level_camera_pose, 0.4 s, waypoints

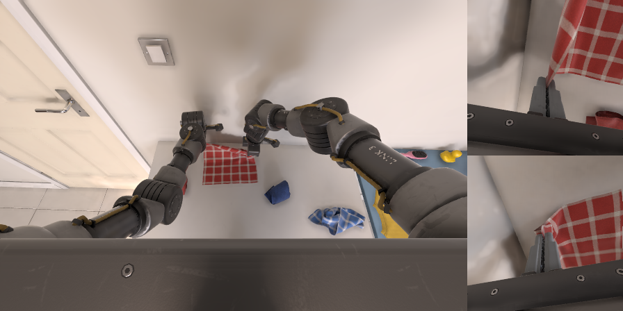R 80 783 479, -1 99 17, -5 17 -98, 2. L -136 759 500, 1 98 21, -5 21 -98, 2. Base. Head 0 60. Camera 1619, 0 87 50, 100 0 0
R520696370499599517495517402002 L466690375501598521495521402002 B500500500 E500500

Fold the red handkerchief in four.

R521700372500598517496517402000 L467693376501598521498521402005
